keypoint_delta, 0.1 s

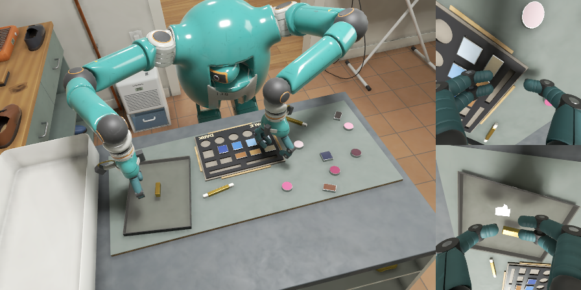R -306 791 578, 0 100 0, -37 0 93, 27, tips 0 -23 129, 12 21 130, -12 22 130. L 94 828 716, -1 100 0, 71 0 -70, 43, tips 0 31 130, 12 -30 131, -12 -30 131. Base. Camera 877, -7 74 67, 100 10 0

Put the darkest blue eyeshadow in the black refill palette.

R500500500499500501499500501t500501500i500499500m500500500 L556500495516500514486500487t500500501i500499500m500500500 B500500500
